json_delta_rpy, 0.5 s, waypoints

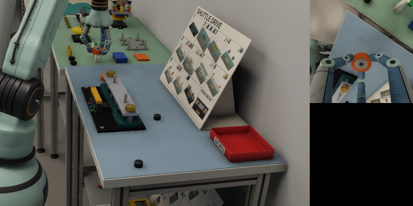R 267 428 97, -1 0 -100, 100 0 -1, 43, tips 0 -29 146, 26 14 146, -25 15 146. Base. Camera -56 -1230 639, 29 87 -40, 96 -29 8

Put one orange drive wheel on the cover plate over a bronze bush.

{"arm": {"position": {"x": 7.5, "y": -110.5, "z": 22.1}, "rotation": {"roll": -0.3, "pitch": 0.1, "yaw": 0.0}, "grip": 0.20, "thumb": {"thumb_x": 0.0, "thumb_y": 16.9, "thumb_z": -6.5}, "index": {"index_x": -20.2, "index_y": -11.7, "index_z": -9.0}, "middle": {"middle_x": 20.4, "middle_y": -12.2, "middle_z": -9.2}}}
